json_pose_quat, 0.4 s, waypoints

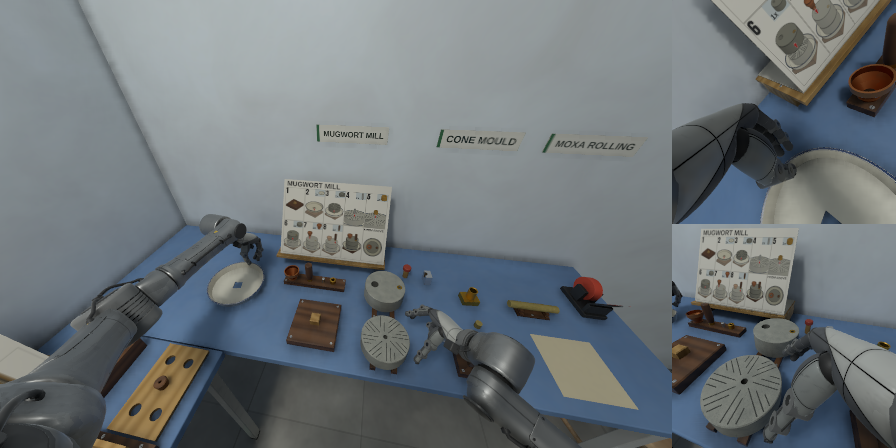R 497 -146 96, 3 53 -85, 100 0 3, 104, tips 9 -10 133, 26 112 135, 7 113 135, -11 43 71. L 733 457 60, -11 4 -99, -93 34 12, 19, tips 16 -33 134, 26 -68 135, 7 -68 135, -11 -44 72. Base. Camera 142 15 715, 80 13 -59, 16 -99 0
{"right": {"position": [0.497, -0.146, 0.096], "rotation": [0.183, -0.677, -0.682, -0.207], "gripper": 0.104, "thumb": [0.009, -0.010, 0.133], "index": [0.026, 0.112, 0.135], "middle": [0.007, 0.113, 0.135], "ring": [-0.011, 0.043, 0.071]}, "left": {"position": [0.733, 0.457, 0.060], "rotation": [0.035, 0.572, -0.818, -0.050], "gripper": 0.019, "thumb": [0.016, -0.033, 0.134], "index": [0.026, -0.068, 0.135], "middle": [0.007, -0.068, 0.135], "ring": [-0.011, -0.044, 0.072]}, "base": [0.000, 0.000, 0.000]}

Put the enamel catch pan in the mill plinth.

{"right": {"ring": [-0.012, 0.043, 0.072]}, "left": {"position": [0.734, 0.455, 0.027], "rotation": [0.035, 0.573, -0.817, -0.050], "gripper": 0.020, "index": [0.025, -0.069, 0.135], "middle": [0.007, -0.068, 0.136], "ring": [-0.011, -0.043, 0.072]}}
